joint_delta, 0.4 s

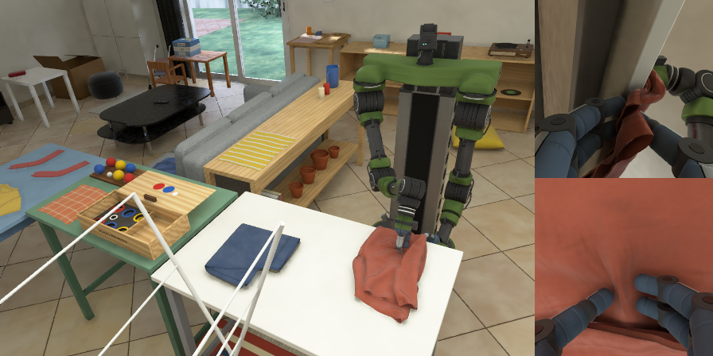R joints -36 38 84 -21 -88 -152, 611 122 799, 0 0 -100, -100 -4 0, 19, tips 0 -18 144, 12 18 145, -12 18 145. L joints -3 -5 65 -4 107 -164, 495 161 748, 76 -28 59, -55 20 81, 0, tips 0 10 146, 12 -7 147, -12 -6 147. Torso joints 398. Base. Camera 1801 401 1852, -69 -50 -52, -54 84 -9

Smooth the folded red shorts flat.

R499495503499501501481t500514496i500488497m500487498 L500500500500499500500t500475486i500520490m500519490 B500500500
